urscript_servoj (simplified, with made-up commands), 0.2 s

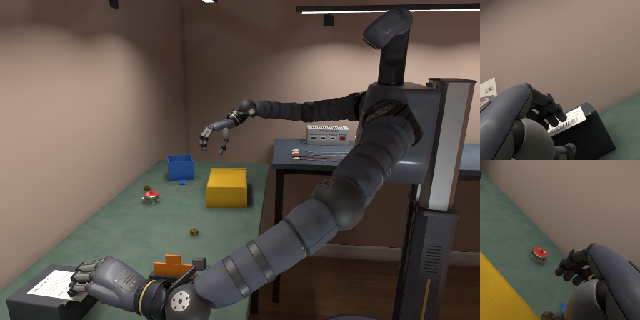R joints 72 47 -69 94 77 -42 11, 640 -130 161, 18 30 -94, 78 54 32, 51, tips 15 14 125, 21 80 125, 4 81 125, -12 81 122, -27 83 109. L joints 57 65 -87 37 39 46 63, 643 623 76, 75 -22 -62, -64 -2 -77, 32, tips 16 -23 125, 21 -70 126, 4 -71 125, -12 -71 122, -27 -72 110. Torso joints 685. Base. Camera 244 1116 501, 22 -93 -28, -97 -23 0
right: servoj([1.2546, 0.8280, -1.2074, 1.6454, 1.3450, -0.7269, 0.1895])
right: rq_move(119)
right: set_thumb([0.015, 0.014, 0.125])
right: set_index([0.021, 0.080, 0.125])
right: set_middle([0.004, 0.081, 0.125])
right: set_ring([-0.012, 0.081, 0.122])
right: set_little([-0.027, 0.083, 0.109])
left: servoj([0.9974, 1.1299, -1.5117, 0.6422, 0.6795, 0.8111, 1.0996])
left: rq_move(171)
left: set_thumb([0.016, -0.023, 0.125])
left: set_index([0.021, -0.070, 0.126])
left: set_middle([0.004, -0.071, 0.125])
left: set_ring([-0.012, -0.071, 0.122])
left: set_little([-0.027, -0.072, 0.110])
set_torso([0.685])
set_base([0.000, 0.000, 0.0000])

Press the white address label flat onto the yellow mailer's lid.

right: rq_move(118)
right: set_middle([0.004, 0.080, 0.126])
left: servoj([1.0257, 1.0596, -1.5298, 0.5232, 0.6422, 0.8386, 1.1520])
left: rq_move(198)
left: set_thumb([0.015, -0.029, 0.125])
left: set_index([0.021, -0.064, 0.126])
left: set_middle([0.004, -0.065, 0.125])
left: set_ring([-0.012, -0.066, 0.122])
left: set_little([-0.027, -0.069, 0.110])
set_base([0.000, 0.000, 0.0002])
